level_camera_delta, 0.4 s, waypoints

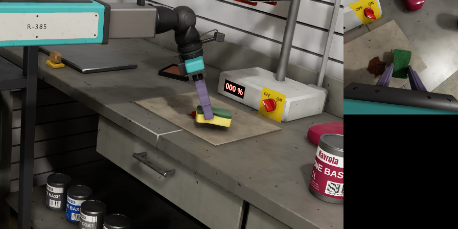R 167 529 1509, 39 92 0, 0 0 -100, 48. Camera 1464, 4 34 94, 99 -12 0

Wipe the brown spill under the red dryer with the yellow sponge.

R521509513501483500498
